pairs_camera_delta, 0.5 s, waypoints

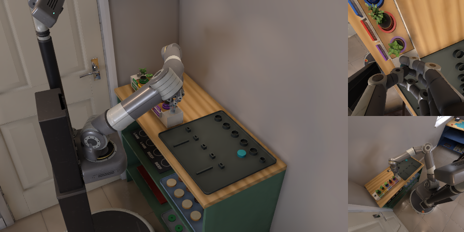R -7 -82 1949, 1 78 63, 100 -3 1, 0, tips 0 -4 172, 30 -8 171, 0 12 175, -30 -9 170. Base. Camera 1309, 0 -78 -62

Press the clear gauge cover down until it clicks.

position x=+7 y=-13 z=-15 rotation rx=-0.3 ry=-1.8 rz=-0.4 grip=+47 thumb thumb_x=+0 thumb_y=-37 thumb_z=+4 index index_x=+0 index_y=+42 index_z=+7 middle middle_x=+0 middle_y=+25 middle_z=+3 ring ring_x=+0 ring_y=+44 ring_z=+7 | base forward=+0 left=+0 turn_left=+0.0
